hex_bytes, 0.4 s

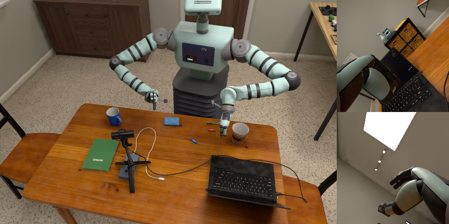R -102 819 912, 8 -1 -100, 1 -100 1, 48, tips 12 9 104, 18 69 105, 3 70 106. L 223 933 793, -6 97 -25, 20 26 94, 0, tips 18 -37 68, 15 -40 104, 6 -37 63. Base. Camera 1151, -3 69 72, 100 4 0

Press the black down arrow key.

80480180180080080065D80080080080080080080080080079A7A5B9C7EC7BF712FFF800800800800800800800800800800800800
